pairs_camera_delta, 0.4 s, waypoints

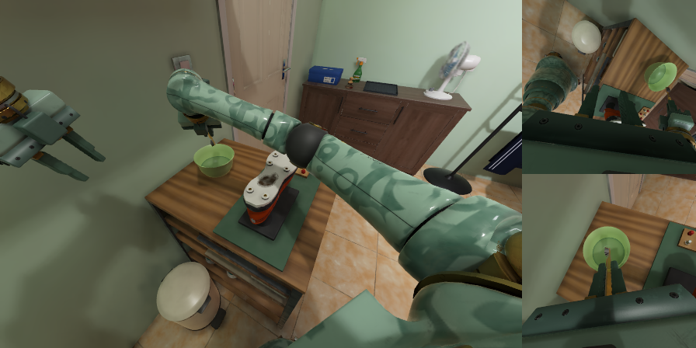R -178 -140 590, -7 20 98, 99 -7 9, 9. L -332 -16 333, 11 55 83, 22 -83 52, 36. Base. Head -26 43. Camera 552, 0 -74 -68

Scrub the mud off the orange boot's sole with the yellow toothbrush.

R: position x=+67 y=+14 z=-94 rotation rx=+3.6 ry=+9.4 rz=-18.7 grip=-9 | L: position x=+1 y=+0 z=+0 rotation rx=+0.1 ry=-0.5 rz=+0.6 | base forward=+1 left=+0 turn_left=+0.0
